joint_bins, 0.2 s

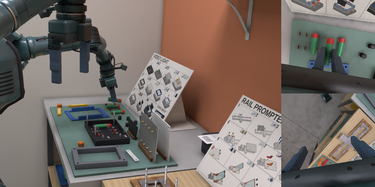R joints 143 59 -103 109 -53 112 -100, 333 -270 409, 0 0 -100, 43 90 0, 110. L joints 100 17 118 72 86 56 -79, 442 636 73, 24 14 -96, 20 -97 -9, 16. Torso joints 401. Base. Camera 421 -1160 620, 8 96 -28, 100 -7 4

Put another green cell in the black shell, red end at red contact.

128 128 128 128 128 128 128 255 121 112 103 118 93 145 163 0 128 128 128 128
